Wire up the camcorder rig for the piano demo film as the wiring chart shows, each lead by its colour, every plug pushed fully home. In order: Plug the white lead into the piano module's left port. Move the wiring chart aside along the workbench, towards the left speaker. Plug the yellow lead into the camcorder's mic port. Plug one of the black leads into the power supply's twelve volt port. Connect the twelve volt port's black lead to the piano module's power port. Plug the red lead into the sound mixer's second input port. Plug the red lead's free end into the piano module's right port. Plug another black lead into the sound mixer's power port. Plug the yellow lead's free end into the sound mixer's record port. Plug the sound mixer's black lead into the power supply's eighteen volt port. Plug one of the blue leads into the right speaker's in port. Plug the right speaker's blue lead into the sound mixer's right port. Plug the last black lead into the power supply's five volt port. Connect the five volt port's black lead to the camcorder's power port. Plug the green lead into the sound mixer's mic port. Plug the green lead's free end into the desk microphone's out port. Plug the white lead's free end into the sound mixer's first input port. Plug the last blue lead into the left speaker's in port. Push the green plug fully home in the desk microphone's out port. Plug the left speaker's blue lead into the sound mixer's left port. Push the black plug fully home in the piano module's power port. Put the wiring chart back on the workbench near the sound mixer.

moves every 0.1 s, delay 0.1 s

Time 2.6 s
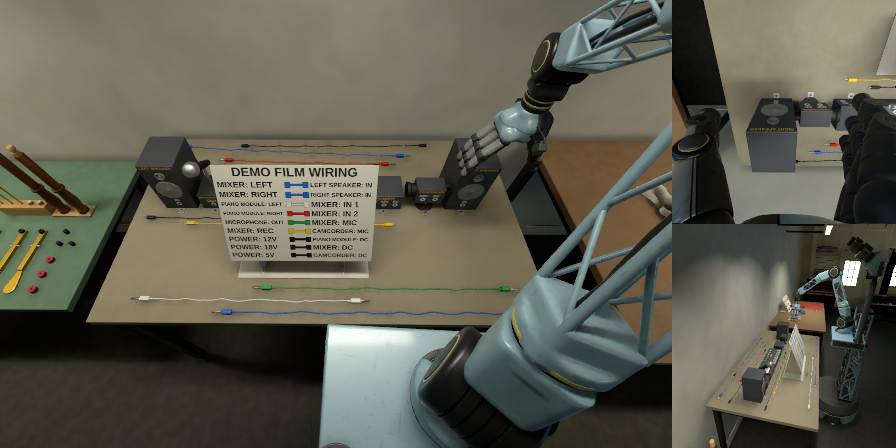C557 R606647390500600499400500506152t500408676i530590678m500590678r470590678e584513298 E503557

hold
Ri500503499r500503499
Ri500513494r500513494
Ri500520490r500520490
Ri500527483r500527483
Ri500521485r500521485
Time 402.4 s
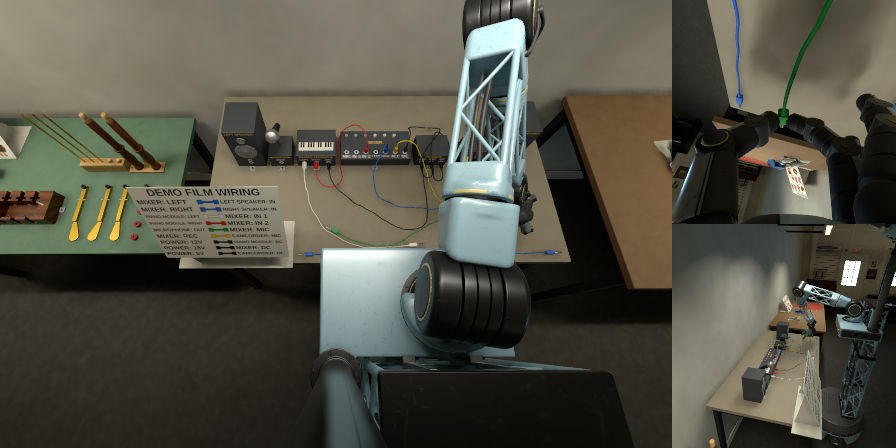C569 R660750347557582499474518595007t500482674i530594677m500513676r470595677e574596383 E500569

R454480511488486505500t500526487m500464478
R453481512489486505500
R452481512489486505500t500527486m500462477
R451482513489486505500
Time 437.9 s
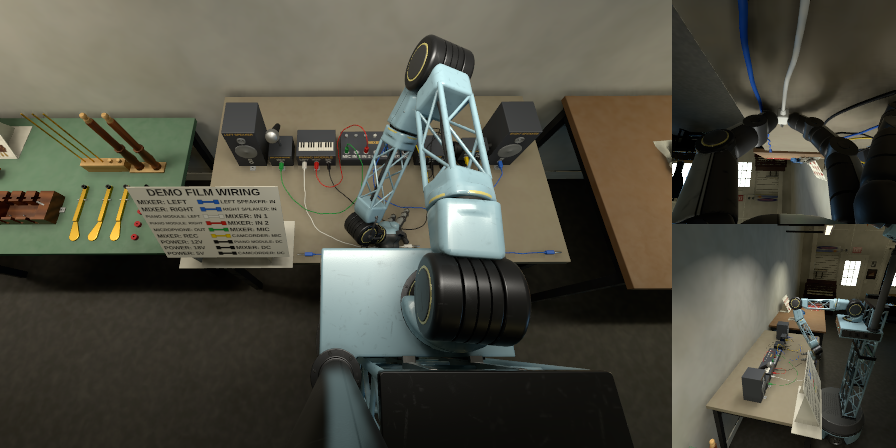C569 R563772331565576503496499600010t500480676i530621660m500513678r470625657e556627388 E500569

Rt500530484i500493506m500459473r500491508
Rt500529485i500492507r500492506
R501502500i500491507r500491506
R501499500t500528486i500491507r500494504
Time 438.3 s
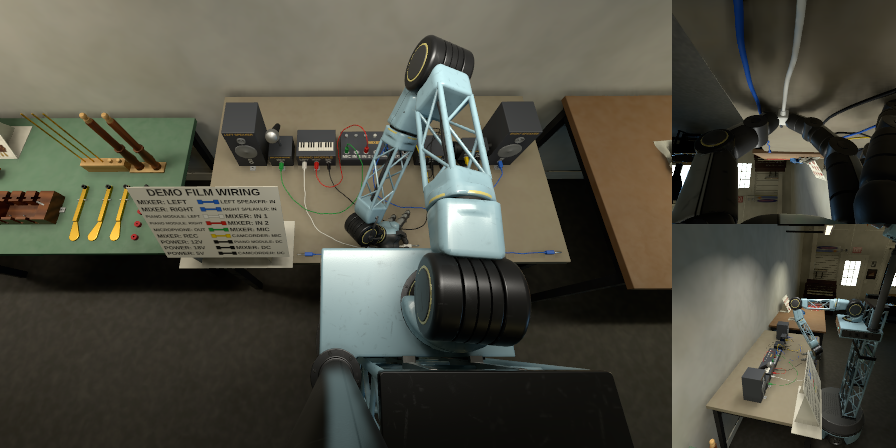C569 R563772331564576505495498600006t500482674i530618663m500512677r470613667e556627388 E500569

R500494501i500491507r500499501
R500488500500502500500
R499484501501505500500
R499482502502508500500t500524489i500498501m500465480r500500499
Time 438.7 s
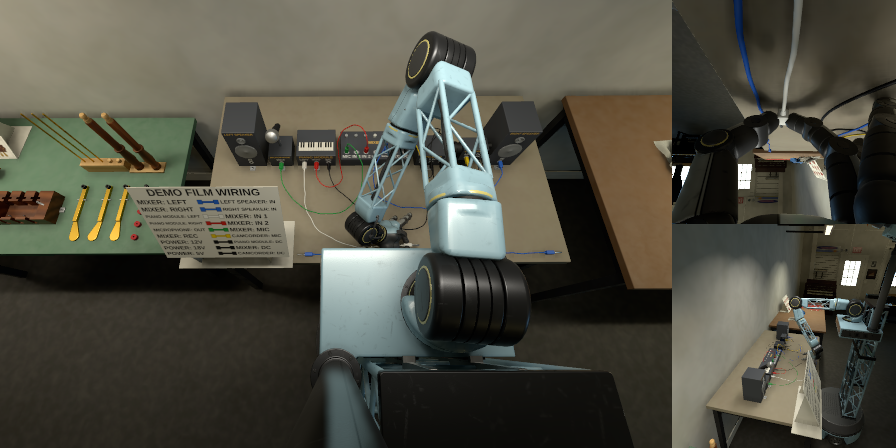C569 R563769331564577505496497600006t500482675i530609670m500512677r470607671e556625388 E500569

R498483503504511499500t500518493i500497502m500472486r500497502
R497485504506515498500t500513495m500480491e514485499
R496486505507517498500t500516494i500502499m500477489r500502499e517488498
R496488505507517498500t500519492i500503498m500472486r500503498
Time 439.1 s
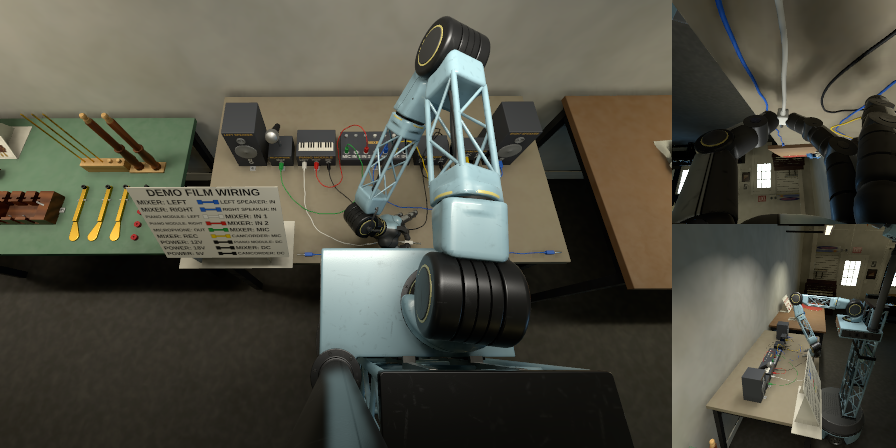C569 R562760333565576498516490598007t500481675i530604673m500512677r470604673e563615388 E500569

R495489507507517497500t500522490i500503498m500468482r500503498
R493489507507517497500t500525488m500464479
R493488509508516497500t500528486i500503498m500461475
R493489510508516496500m500459474
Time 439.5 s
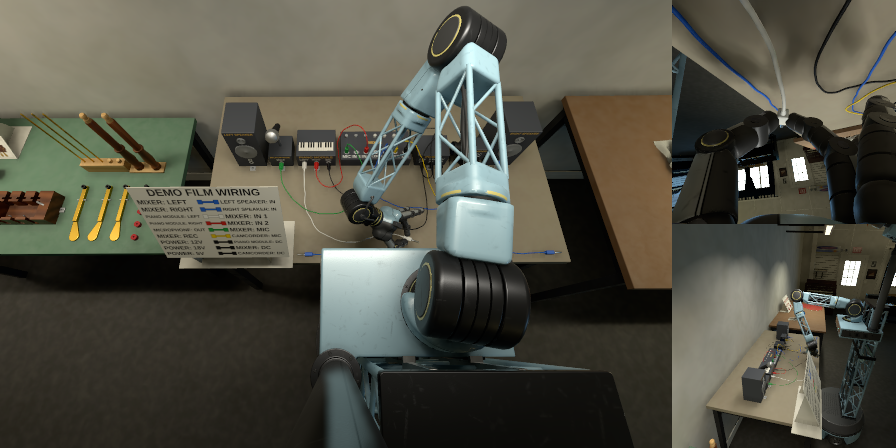C569 R560756335566574490537480591007t500482675i530605672m500512677r470605672e566612387 E500569

R492489511508516495500t500528486
R490489513509516495500e503492499
R489488515509515495500
R489488517509515495500
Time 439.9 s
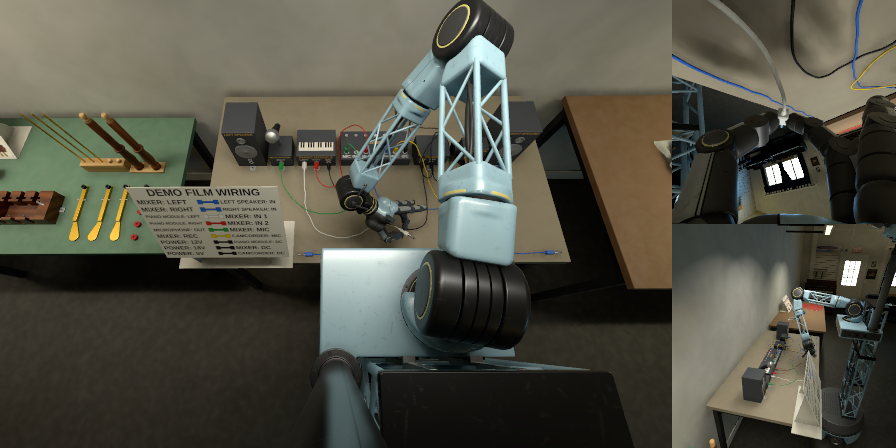C569 R556751340568572483555466576006t500482675i530605672m500512677r470605672e567608386 E500569

R488488519510515495500
R487489520510515495500
R486488523510514494500
R485487525511514494500
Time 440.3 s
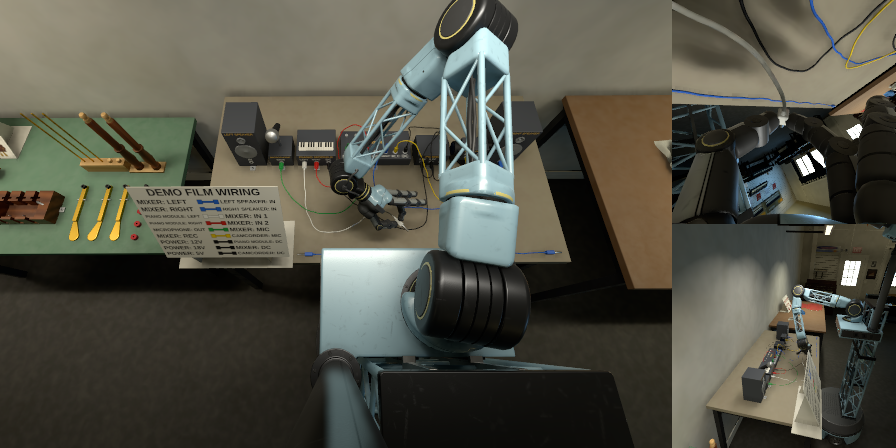C569 R550745349568569477568450553006t500482675i530605672m500512677r470605672e564602386 E500569

R484487527511513494500
R483487528511513494500
R483487530512513494500e489494500
R482488532512513494500
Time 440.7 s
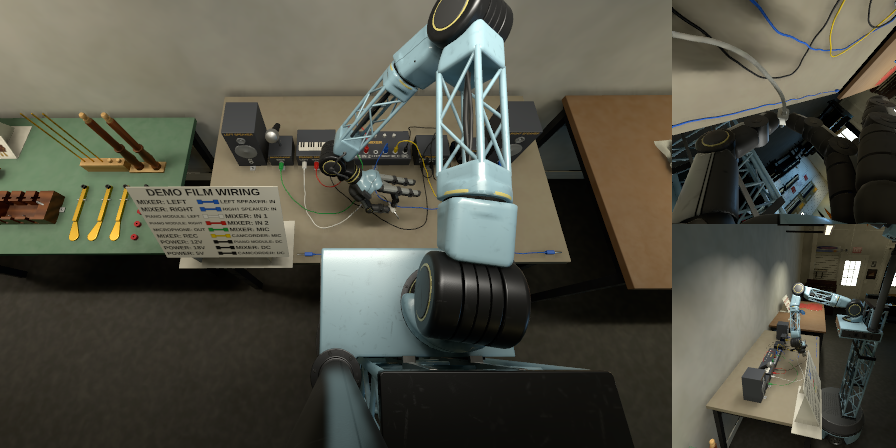C569 R543739361570567475572436528006t500482675i530605672m500512677r470605672e559597386 E500569

R482488532512512494500
R482487533512512494500
R482487534513512494500
R483488534513511494500
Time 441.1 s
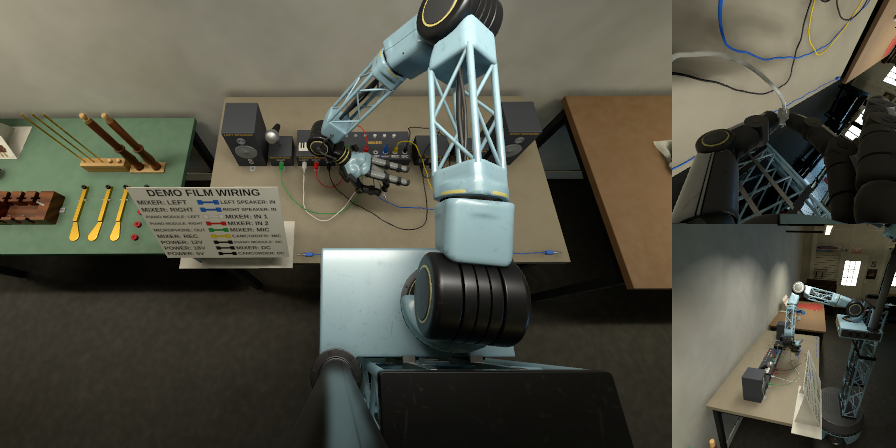C569 R535734375571565473568427502006t500482675i530605672m500512677r470605672e553595385 E500569

R483488534513511494500
R482488533514511494500
R483489533514511495500
R485489532514511495500
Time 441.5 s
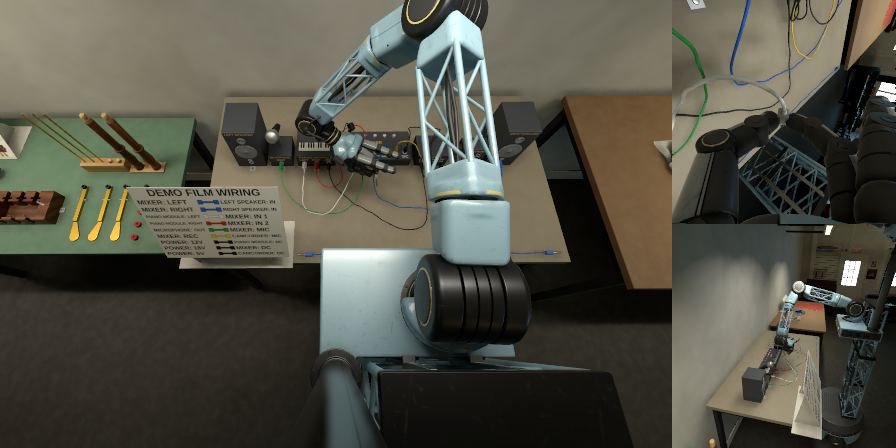C569 R528729390572564474560424475006t500482675i530605672m500512677r470605672e544593385 E500569

R486490531514511494500
R486490530514511494500
R487491528515510495500
R489491527515510495500
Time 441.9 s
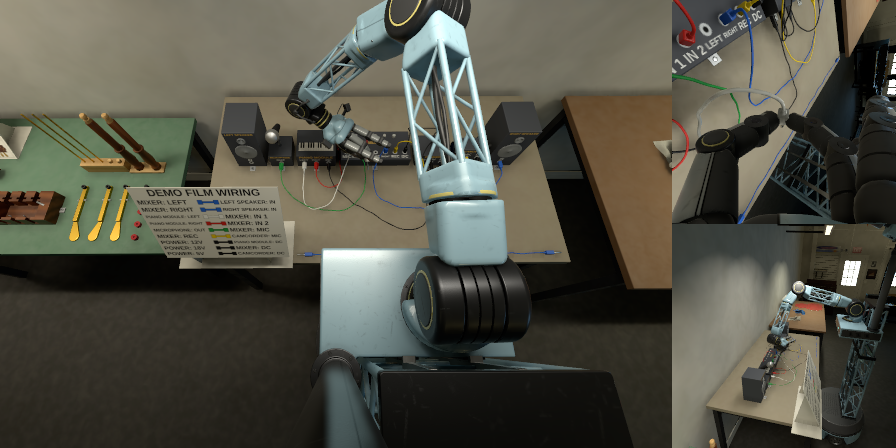C569 R522725403573564474547427450006t500482675i530605672m500512677r470605672e537593384 E500569

R491492525515510495500
R491493524515510495500
R492495522515510495500
R494496520515510496500
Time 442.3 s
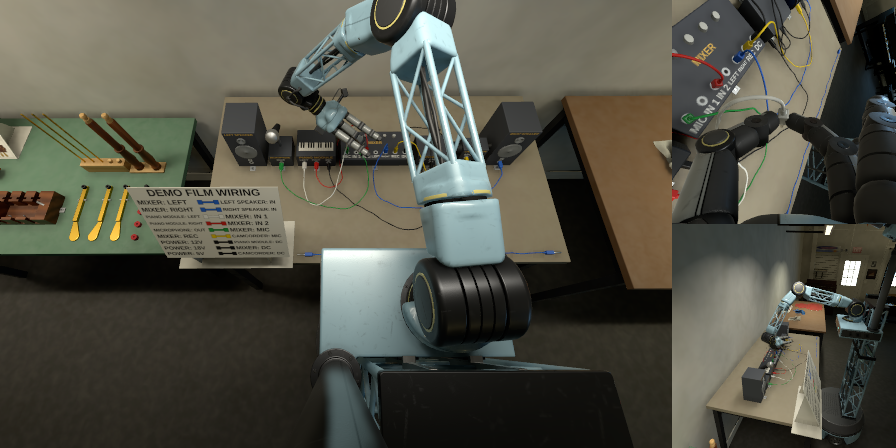C569 R518722413573564476534436431006t500482675i530605672m500512677r470605672e532593384 E500569

R496497518515510496500
R497499516515510496500
R498502514515509496500
R499505513515509496500
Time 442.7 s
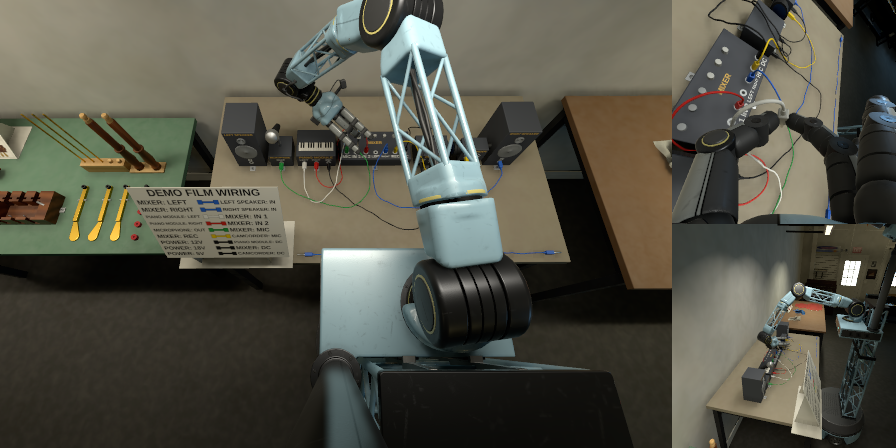C569 R516721422574564479516454413006t500482675i530605672m500512677r470605672e526595383 E500569

R499508511515510496500
R500512510516510496500
R501518508516510497500
R501523506515509497500
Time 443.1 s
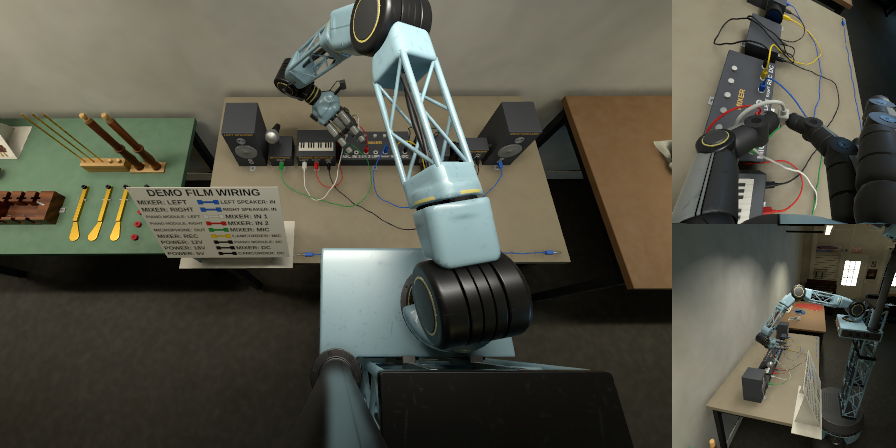C569 R515724426575564482501472404006t500482675i530605672m500512677r470605672e523598383 E500569

R501528504514508497500
R501529503512508497500
R501527501510506498500
R501522501508504499500
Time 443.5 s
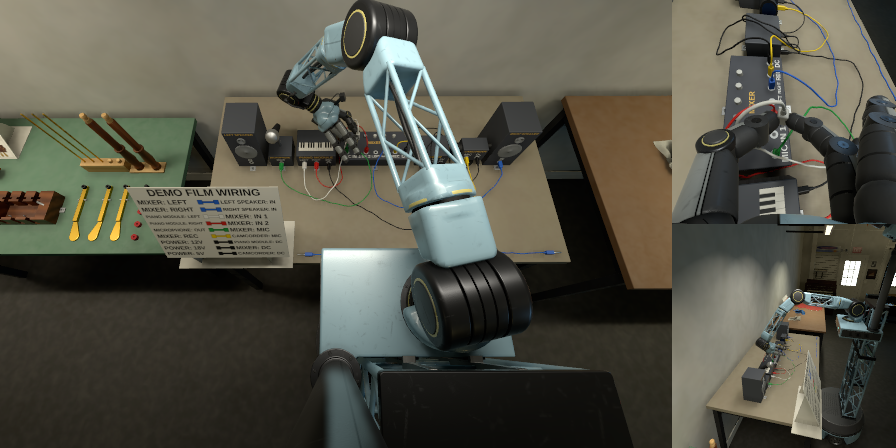C569 R516737429576564485485494401006t500482675i530605672m500512677r470605672e518609384 E500569

R500515500505502500500
R500509500502501500500
R500504500t500526487m500461476
Rt500521490i500501499m500468482r500501499
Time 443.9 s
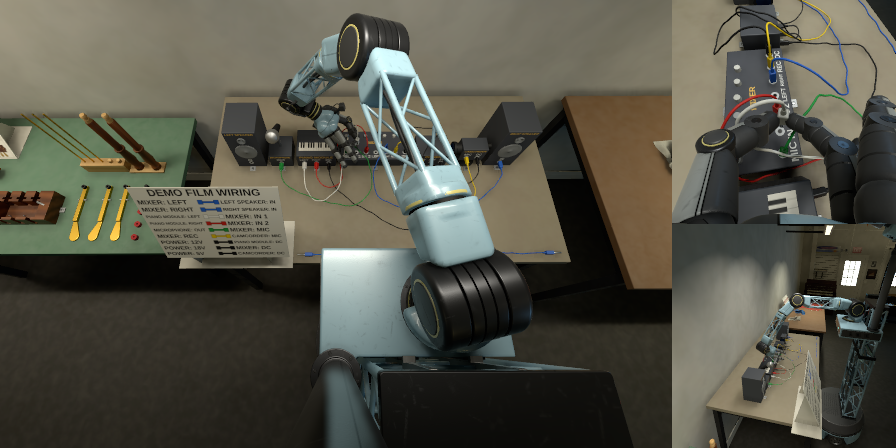C569 R516743429576564486482500402006t500482675i530605672m500512677r470605672e517612384 E500569

Rt500516493i500499500m500475487r500499500
Rt500513495i500501499m500480491r500501499
Ri500505497r500505497
hold
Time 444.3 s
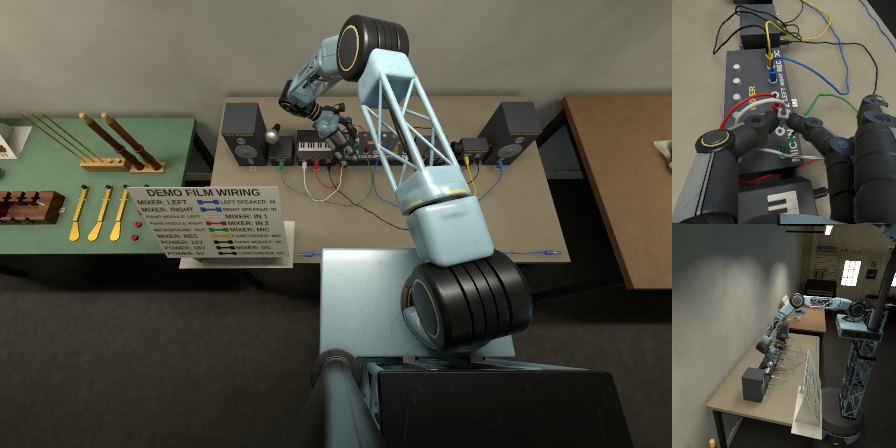C569 R516743429576564486482500402007t500482675i530600675m500513678r470600675e517612384 E500569

R501502500
R501506501
R500510501500500501500
R500512501499500501500
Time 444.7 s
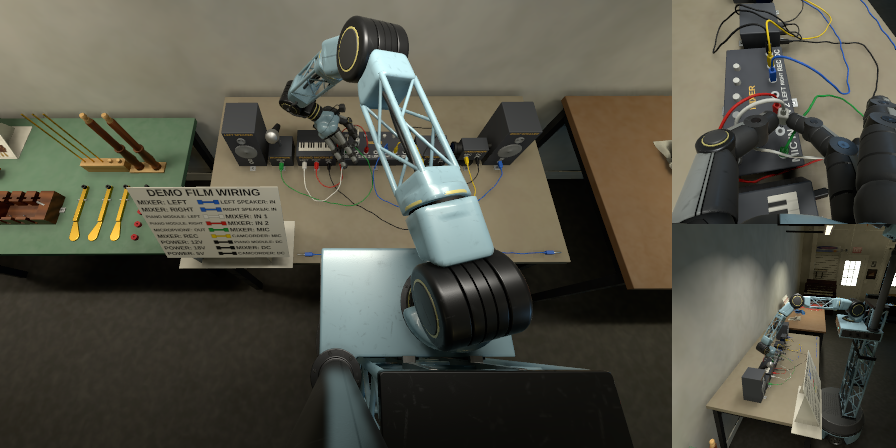C569 R516745429576564486482500402007t500482675i530606672m500513678r470605672e517614384 E500569

R500513501i500502499r500503498
R500512501
R500510501
R500509500
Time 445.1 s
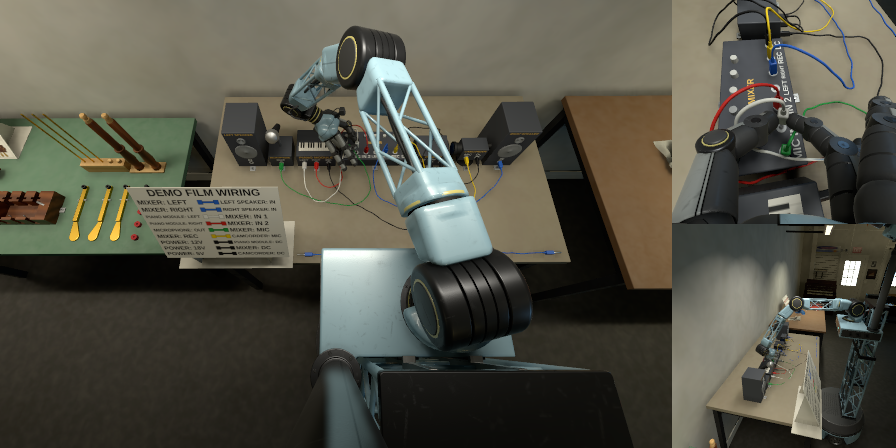C569 R516750429575564486482499402007t500482675i530607671m500513678r470606672e516619384 E500569

R500507500
R500505500
R500503500
hold
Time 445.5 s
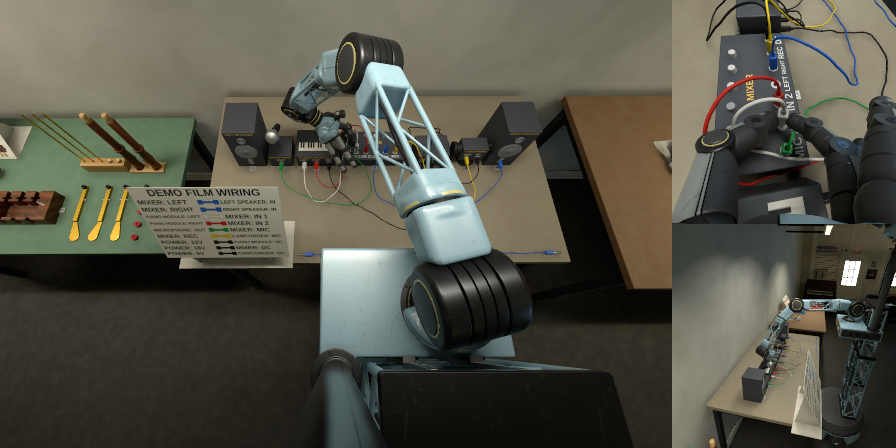C569 R516753430575564486482499402007t500482675i530607671m500513678r470606672e516622384 E500569

hold
R500502500
R500505500
R501508500t500515494m500477489
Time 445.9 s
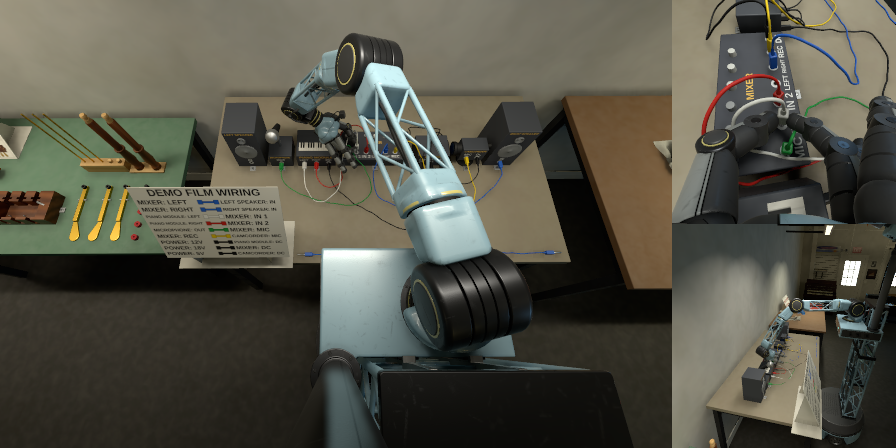C569 R516753430575564486482499402007t500482675i530607671m500513678r470606672e516622384 E500569

R501511500t500518492m500473486
R501513500t500521491m500469483
R501513500t500524489m500465480
R501514499t500526487m500462477
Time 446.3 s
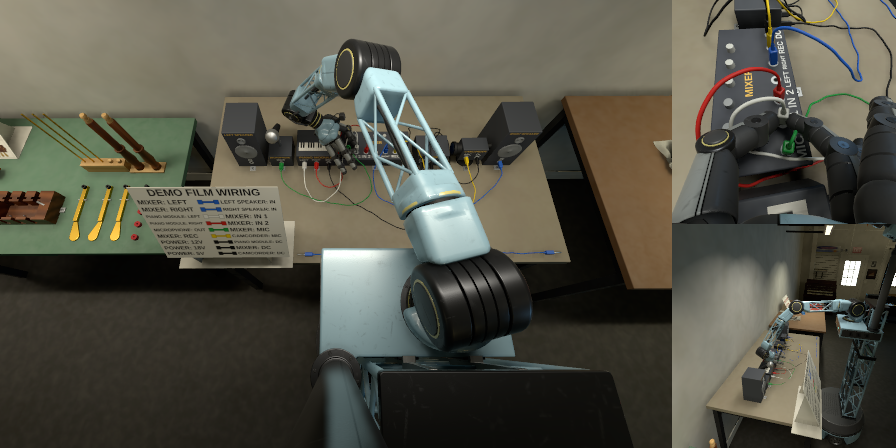C569 R516757430575564486482499402004t500483675i530607671m500511676r470606672e515626384 E500569

R503511501500500500500t500521489m500465478
Rt500522489m500464478
Rt500522488m500464477
hold
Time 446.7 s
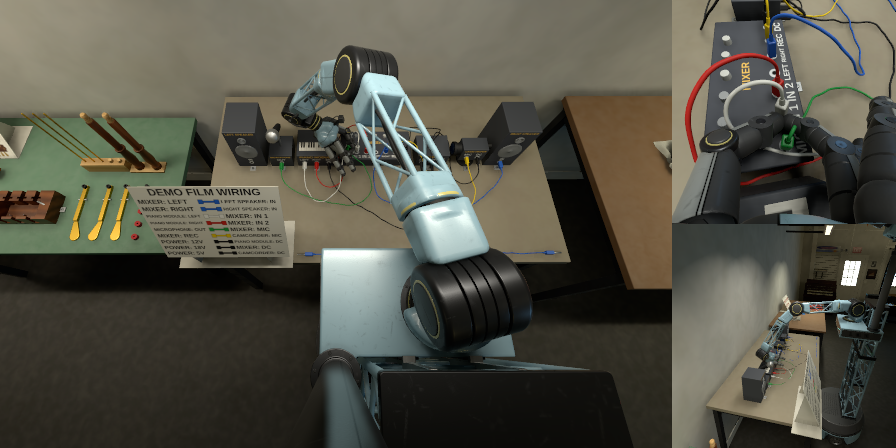C569 R515759430575564485482499402000t500489673i530607671m500507675r470606672e515628384 E500569

hold
R503503500t500520490i500502498m500467480r500504497
R502501499t500508496i500508494m500484492r500510493
R502497499t500494501i500513490m500505501r500517487
R504493500t500489503i500515488m500514503
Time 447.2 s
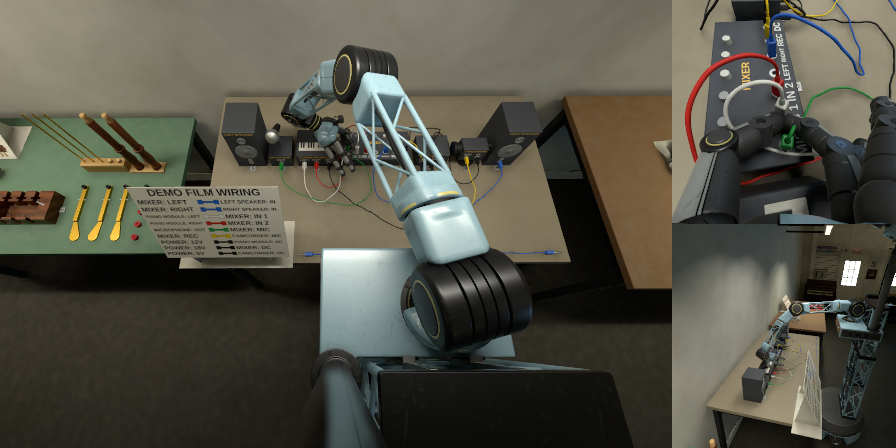C569 R515759429575565486482499402000t500488673i530612667m500506675r470610669e515627383 E500569

R506488500m500516504
R506485499t500492503m500514503r500505495
R505486499t500495502m500504501
R504490500t500497501m500499500
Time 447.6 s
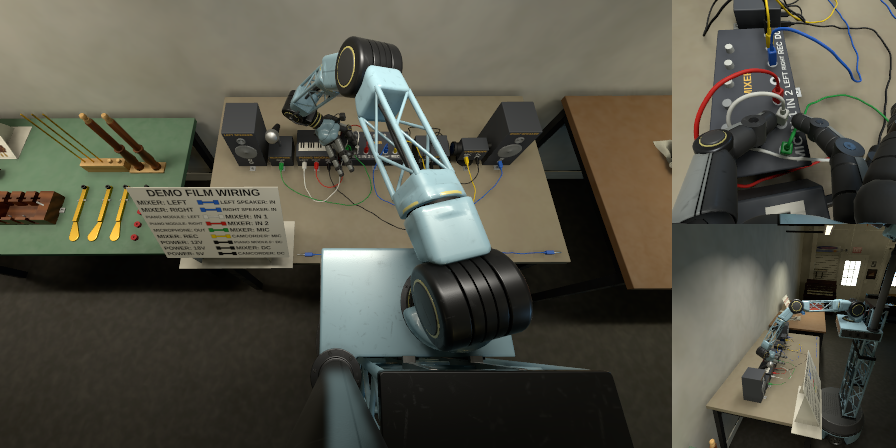C569 R517754429575565486482499402022t500477676i530624657m500523678r470622659e517621384 E500569

R502495500r500505496
Rt500500499r500505496
Rt500502499
Rt500504500m500498500r500500499
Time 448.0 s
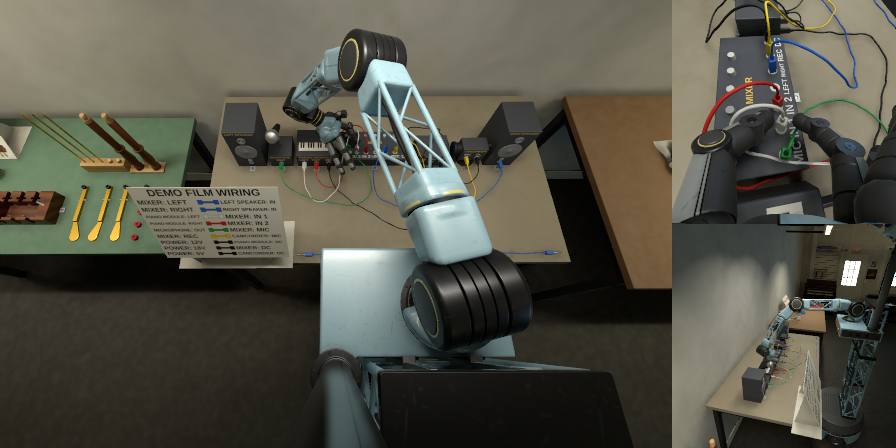C569 R517752429575565486482499402021t500476676i530624657m500521678r470625657e517620384 E500569

Rt500505500m500495500
R501500500t500505500m500495500
Rt500501500m500494500
Rm500494500
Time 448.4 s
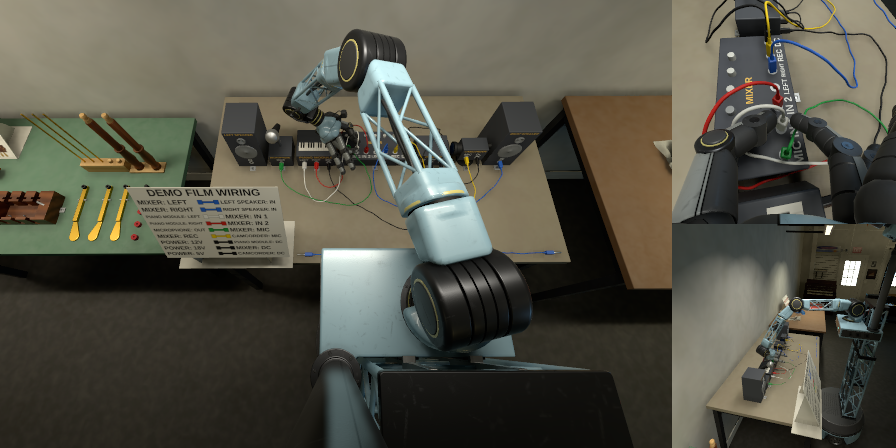C569 R517752429575565486482499402013t500480676i530624657m500516678r470620662e517620384 E500569

Rm500494500
R501500500t500507498i500499501m500492497r500505496
Ri500497503r500503497
Rt500508497i500495504m500492496r500502498
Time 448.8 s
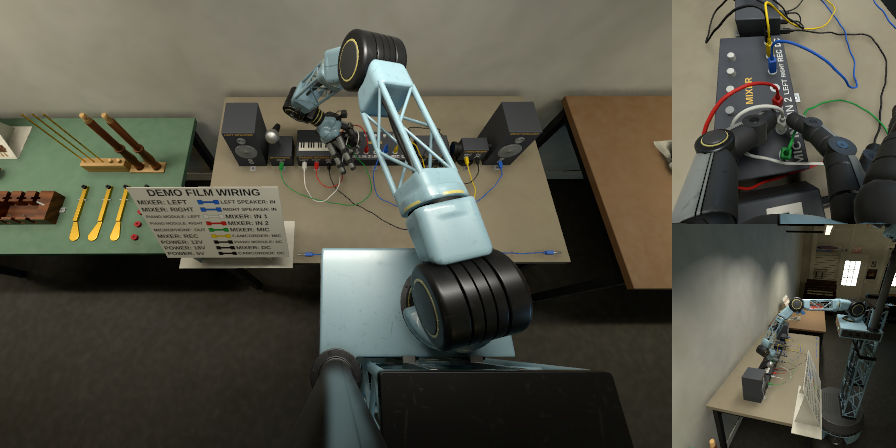C569 R518752429575565486482499402009t500480676i530624657m500512678r470620661e517620384 E500569

R500502500t500507498r500501499
R500505500r500502498
R500509499i500498501
R501513499
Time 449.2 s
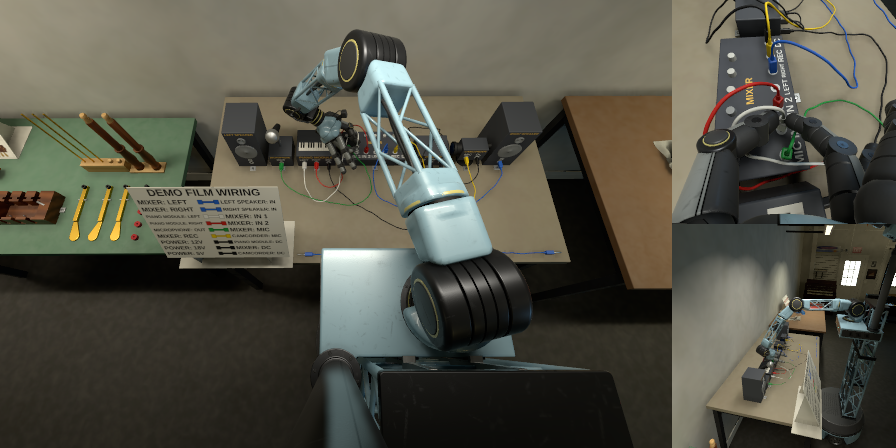C569 R517752430575564486482499402006t500482676i530619661m500512677r470617663e517621384 E500569

R501514499
R501511499
R501507499
hold
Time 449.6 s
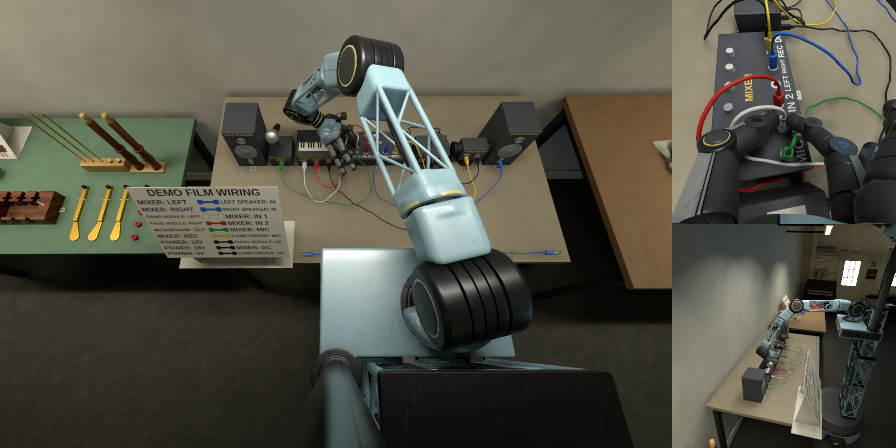C569 R517755430575564486482499402006t500483676i530617662m500512677r470616664e517623384 E500569

hold
R501509499
R501510499
hold
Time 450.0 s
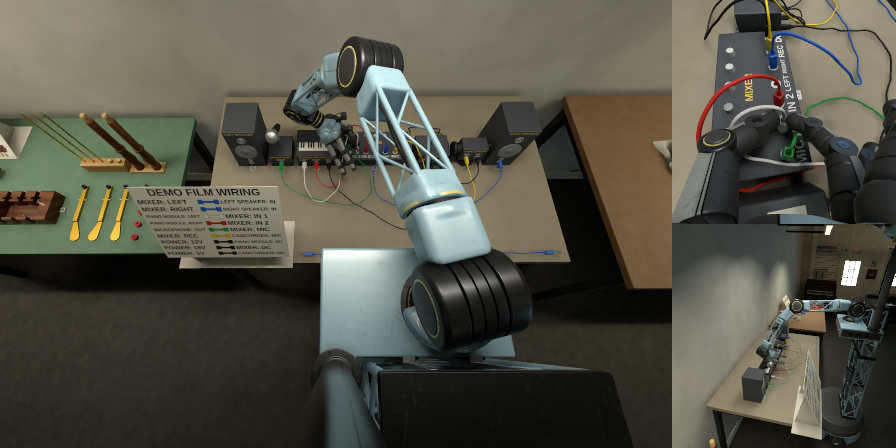C569 R517755430575564486482499402006t500483676i530617662m500513677r470616664e516624385 E500569

R501510498
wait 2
R501504499
R501500499i500500501m500493498r500505496
R501500499t500503499i500502499m500496499
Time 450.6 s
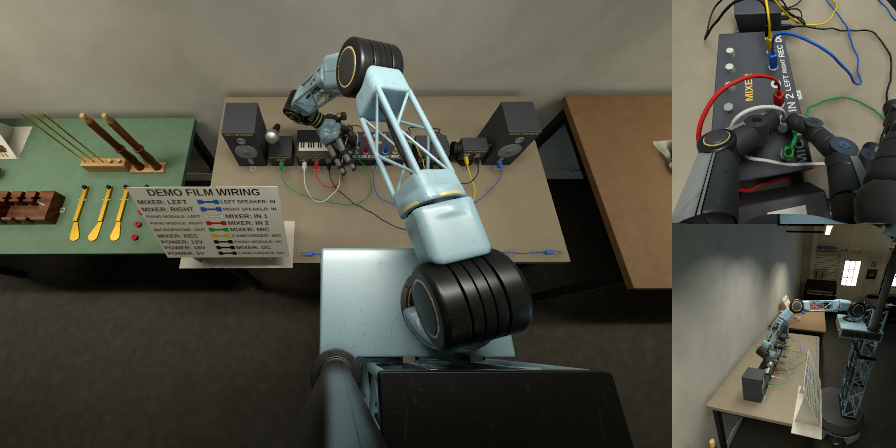C569 R517755430575564486482499402007t500482676i530618662m500513677r470616664e517623384 E500569

Rt500498500i500504497m500503500r500505496
Rt500495500i500506495m500507500r500505495
Rt500495500m500508501r500504496
R500500499t500496500r500504496
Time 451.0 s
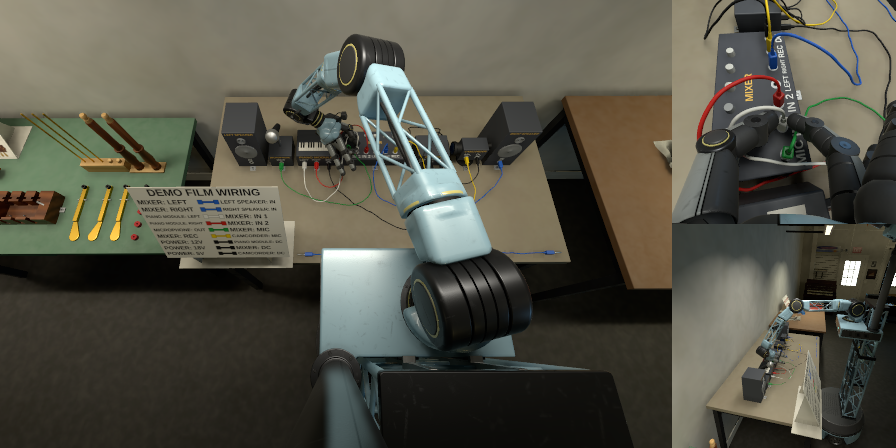C569 R517755429575565486482499402014t500480676i530623658m500517677r470621660e517623384 E500569

Rr500503497
Rt500499500m500501500
hold
R499497500r500503497
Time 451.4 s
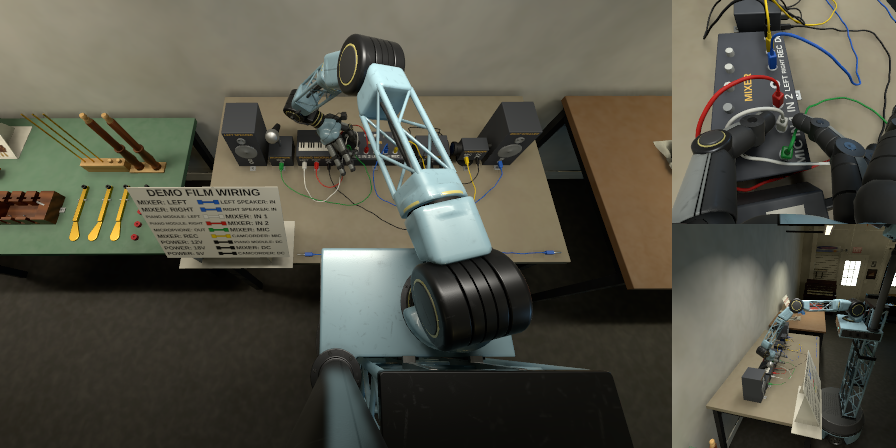C569 R517755429575565486482499402020t500477676i530625657m500521678r470619662e517622384 E500569

R497492501t500498500m500502500r500503497
R494482501r500503497
R493473502m500502500r500507494
R494466502498497502500
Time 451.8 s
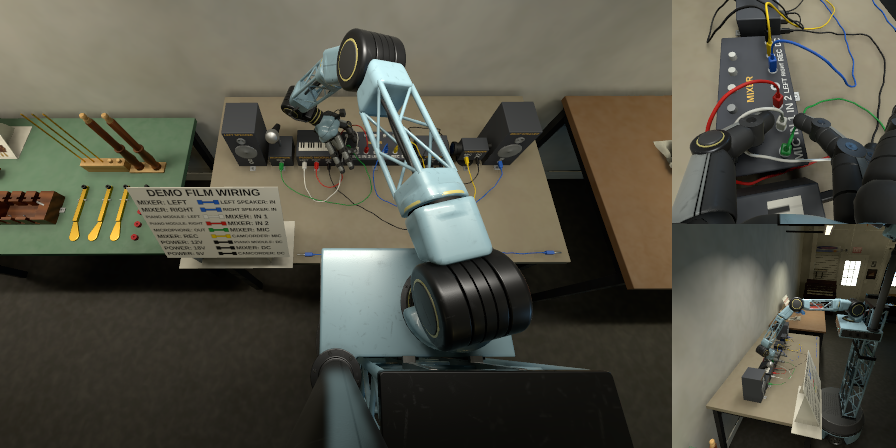C569 R515747430575565486482499402023t500475676i530625657m500522678r470618663e517617384 E500569

R496463500496495503500r500507493
R499465500496496502500t500499500r500503497
R501472499498499500500r500502498
R502485499r500502498
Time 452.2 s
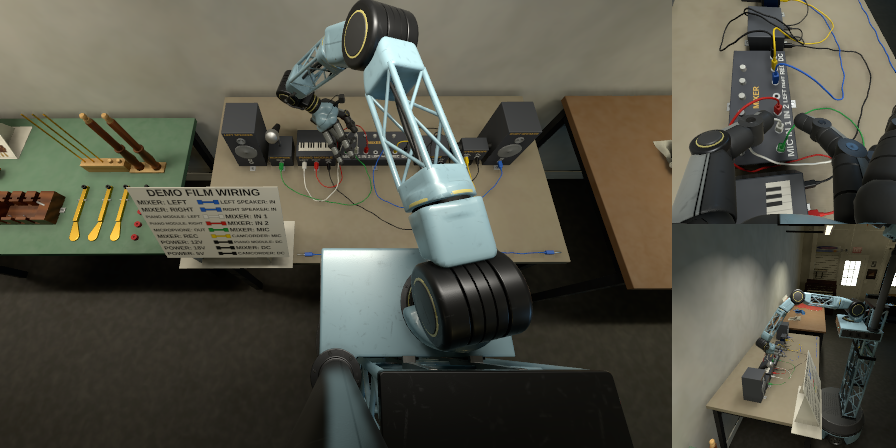C569 R514733430574566487488494401025t500475676i530625657m500523678r470622659e520603384 E500569

Rr500504496
hold
hold
R501497499495493503500
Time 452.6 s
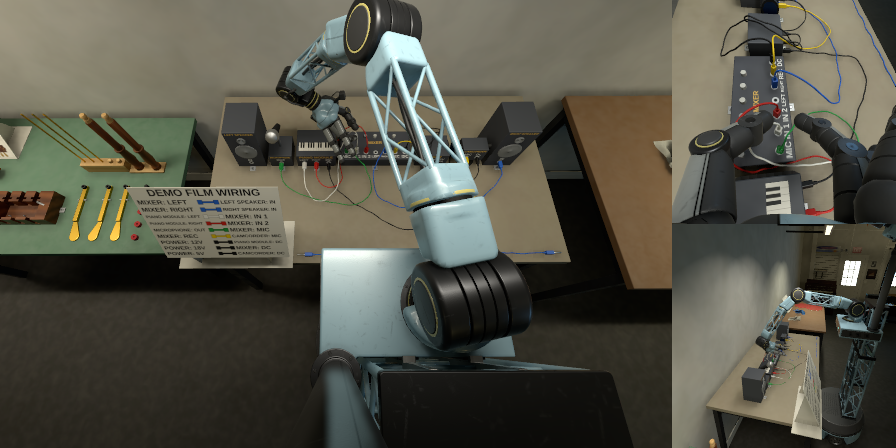C569 R515732430574566487487494401025t500475676i530625657m500523678r470622660e520602383 E500569

R502493498490484506500
R503490498487479508500
R502490497486476509500
R503491496485474508500
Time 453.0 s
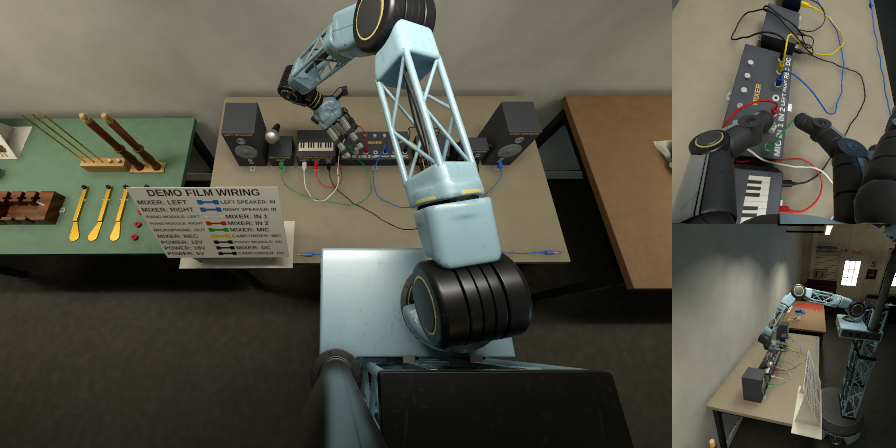C569 R515729429569572496518477404025t500475676i530625657m500523678r470622660e527593383 E500569

R503491494485473508500
R503491493486472507500
R503490492486472505500
R502491491486471504500
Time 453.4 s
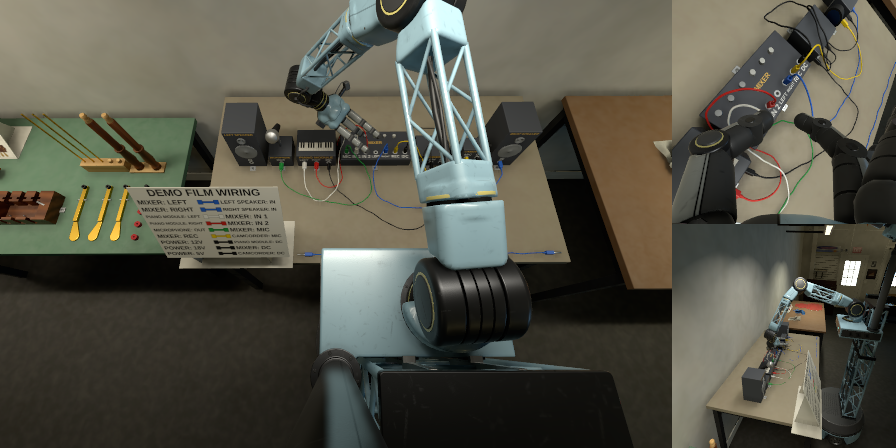C569 R516725426562578507557461428025t500475676i530625657m500523678r470622660e536582381 E500569

R502492491487471503500
R502493489488470502500
R502494487488469501500
R501494486488469500500
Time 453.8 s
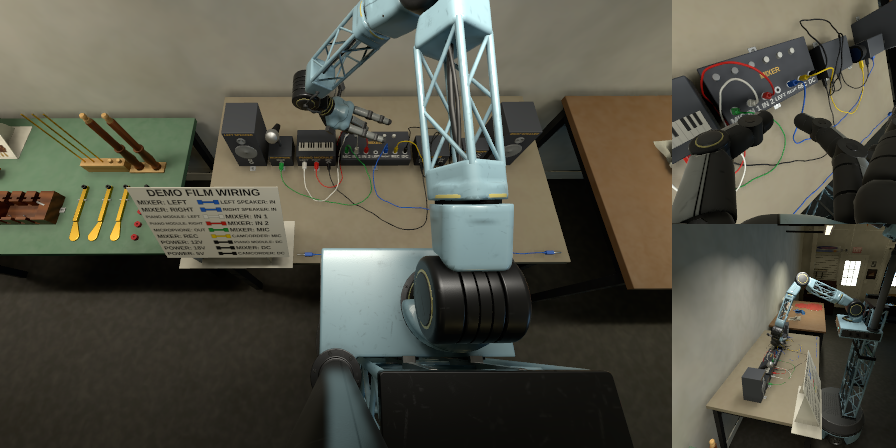C569 R517722422554582517581454463025t500475676i530625657m500523678r470622660e541576379 E500569

R501495486488469499500
R501497485488468498500
R501498484489467497500
R500499482489467496500
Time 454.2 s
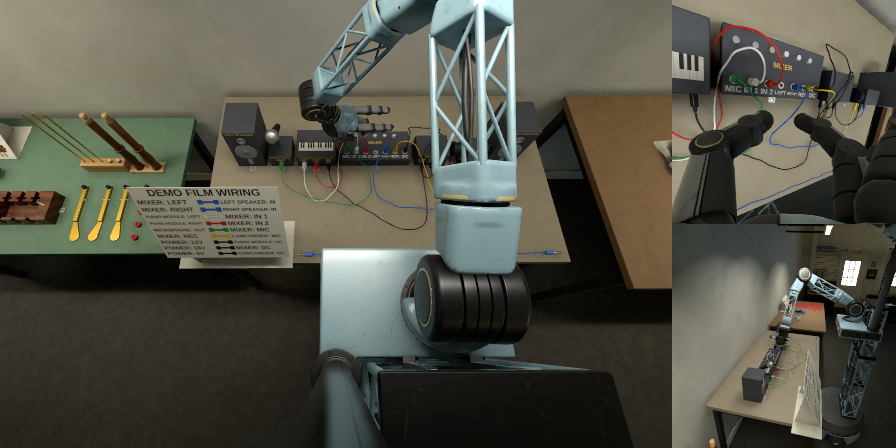C569 R517721415545585528584449520025t500475676i530625657m500523678r470622660e547566375 E500569

R499499481490467496500e508488493
R498500480490466495500e507489493
R498501479490465494500e503488493
R498501479490465493500e500489494
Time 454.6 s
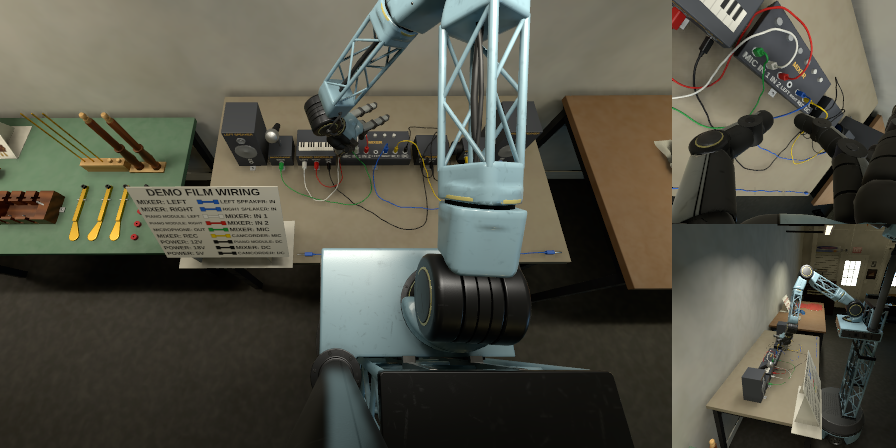C569 R516720407535587536556450566025t500475676i530625657m500523678r470622660e549560372 E500569

R498502480490465492500e500491495
R498503481491464492500
R497503481491464492500
R496504479491464492500
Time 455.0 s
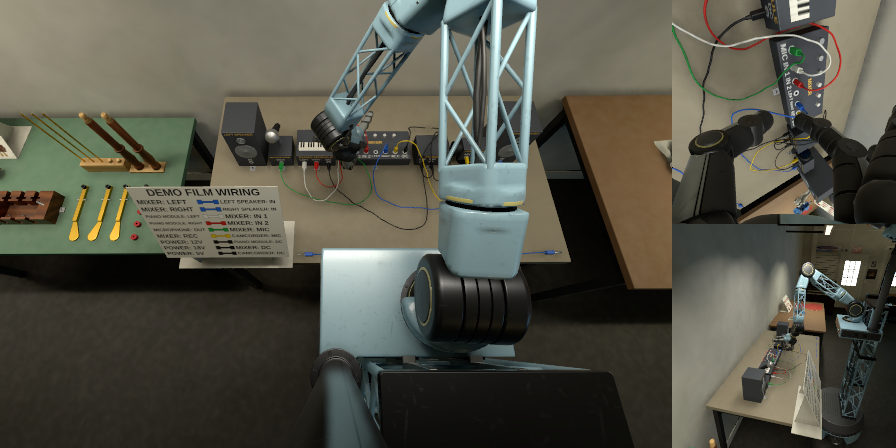C569 R514721398525588540506457590025t500475676i530625657m500523678r470622660e548556370 E500569

R496504479491463491500
R497504479492462491500e495492495
R496504478492461491500e496493495
R495505478492460491500e493494495
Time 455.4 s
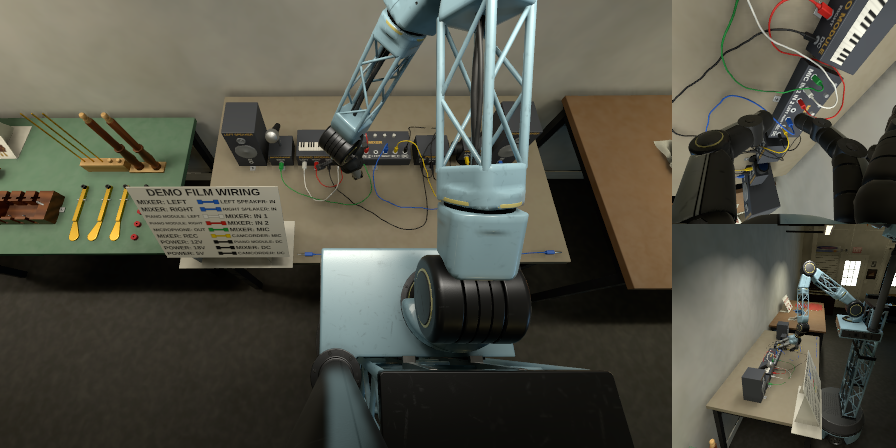C569 R512723389513591540449472581025t500475676i530625657m500523678r470622660e545553368 E500569

R494506478493459491500e491494496
R494506477493458491500e489495496
R494507475493457492500
R493507475494457493500
